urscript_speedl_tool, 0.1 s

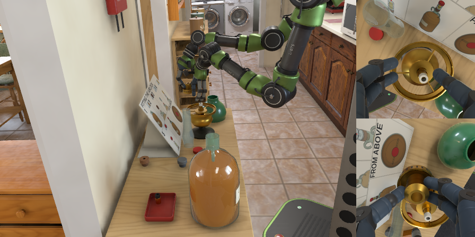R 10 546 1535, 0 100 -1, 95 0 32, 23, tips 0 -21 145, 12 20 146, -12 20 146. L 47 558 1404, -18 98 -4, -33 -2 94, 48, tips 0 33 145, 12 -32 146, -12 -32 147. Base. Camera 777, -3 43 90, 100 7 0

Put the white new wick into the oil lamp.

speedl(in_tool([-0.202, 0.026, 0.009, 0.00, 0.00, 0.00]), a=5) # right
rq_move(239) # right
set_thumb([0.000, 0.000, 0.000]) # right
set_index([0.000, 0.000, 0.000]) # right
set_middle([0.000, 0.000, 0.000]) # right
speedl(in_tool([0.154, -0.128, 0.019, 0.02, -0.40, -0.06]), a=5) # left
rq_move(157) # left
set_thumb([0.000, 0.000, 0.000]) # left
set_index([0.000, 0.000, 0.000]) # left
set_middle([0.000, 0.000, 0.000]) # left
set_base([0.000, 0.000, 0.00])
